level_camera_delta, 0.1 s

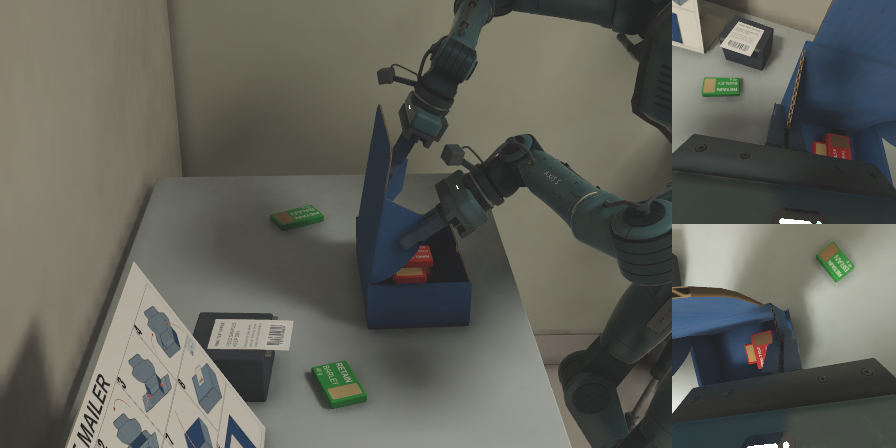R 87 671 1532, -47 88 0, -3 -2 100, 3. L 100 695 1314, -81 59 -4, -5 0 100, 2. Base. Camera 850, -1 45 89, 100 1 0

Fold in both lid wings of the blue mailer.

R513510495499509517497 L510510507501490515498 B500500500
